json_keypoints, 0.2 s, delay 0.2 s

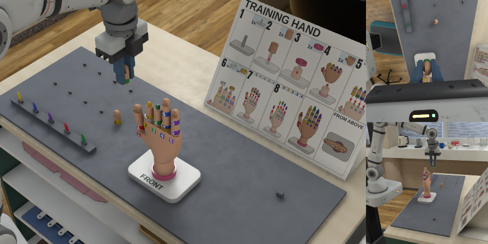R 497 183 1114, 0 0 -100, 97 22 0, 17. Camera -10 -684 1906, 44 58 -68, 79 -61 0
{"arm": {"points": [496.8, 182.8, 1233.9, 478.6, 179.2, 1113.9, 514.5, 187.4, 1113.8]}}

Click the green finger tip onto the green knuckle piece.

{"arm": {"points": [501.3, 94.3, 1263.1, 491.1, 91.7, 1143.1, 510.6, 96.2, 1143.0]}}
